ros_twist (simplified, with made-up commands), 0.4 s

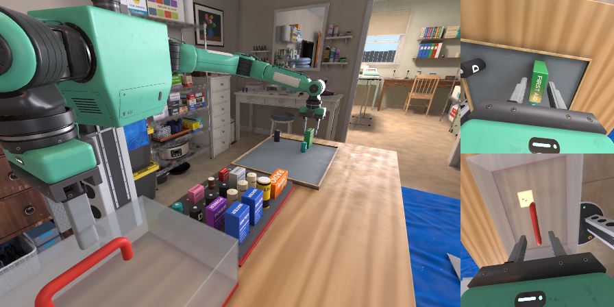R 365 -460 409, 0 0 -100, -97 25 0, 46. L 673 502 278, -1 0 -100, 96 -28 -1, 44. Camera 627 -613 608, -29 88 -39, 95 31 -1

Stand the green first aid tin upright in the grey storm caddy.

right_twist: {linear: {x: 0.000, y: 0.000, z: 0.000}, angular: {x: 0.00, y: 0.00, z: 0.00}}
right_gripper: {position: 0.046}
left_twist: {linear: {x: 0.000, y: 0.001, z: -0.018}, angular: {x: 0.00, y: 0.00, z: 0.00}}
left_gripper: {position: 0.044}
